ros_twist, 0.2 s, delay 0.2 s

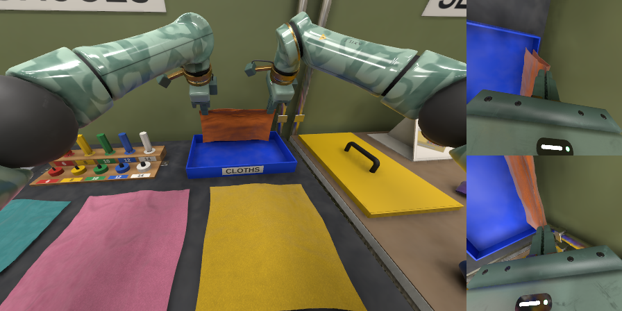R 788 -182 142, 49 -1 -87, 87 0 49, 2. L 793 35 145, 50 0 -86, 86 0 50, 2. Base. Head -6 36. Camera 291 -9 318, 81 -8 -58, -10 -100 0

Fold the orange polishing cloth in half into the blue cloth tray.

right_twist: {linear: {x: -0.005, y: 0.001, z: -0.024}, angular: {x: 0.00, y: 0.00, z: 0.00}}
right_gripper: {position: 0.000}
left_twist: {linear: {x: -0.007, y: 0.000, z: -0.026}, angular: {x: 0.00, y: 0.00, z: 0.00}}
left_gripper: {position: 0.000}
cmd_vel: {linear: {x: 0.000, y: 0.000}, angular: {z: 0.00}}
head: {pan: 0.00, tilt: 0.00}
